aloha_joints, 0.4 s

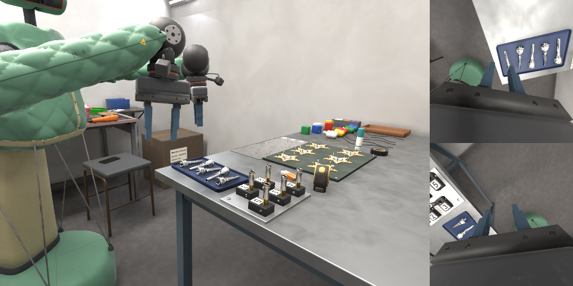R joints 69 60 -56 109 76 -116 100, 728 -423 974, -1 -18 -98, -85 -52 10, 45. L joints 92 19 -87 98 89 -94 102, 743 -98 949, 4 3 -100, 39 -92 -1, 28. Torso joints 573. Camera 926 -948 1106, -14 96 -26, 99 15 2
[1.598, 0.329, -1.525, 1.714, 1.546, -1.639, 1.781, 0.26, 1.199, 1.039, -0.970, 1.902, 1.332, -2.020, 1.753, 0.41, 0.573]

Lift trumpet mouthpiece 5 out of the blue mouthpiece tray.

[1.570, 0.261, -1.553, 1.649, 1.501, -1.613, 1.896, 0.26, 1.478, 0.909, -1.323, 1.731, 1.372, -2.031, 1.956, 0.41, 0.576]
